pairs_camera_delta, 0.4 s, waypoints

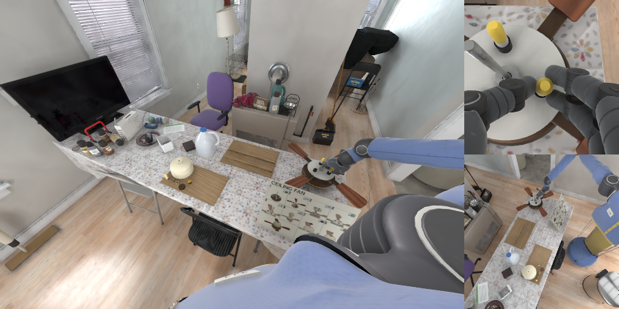R 639 92 1012, 28 28 92, 87 33 -36, 8, tips 0 -16 177, 15 13 178, -15 16 178. Base. Head -23 46. Camera 1699, -1 -69 -72

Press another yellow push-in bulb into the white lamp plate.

position x=+0 y=+4 z=+5 rotation rx=+0.7 ry=+0.2 rz=-0.2 grip=-8 thumb thumb_x=+0 thumb_y=+7 thumb_z=-3 index index_x=+0 index_y=-4 index_z=-1 middle middle_x=+0 middle_y=-8 middle_z=-3 | head pan=+0.1 tilt=+0.0
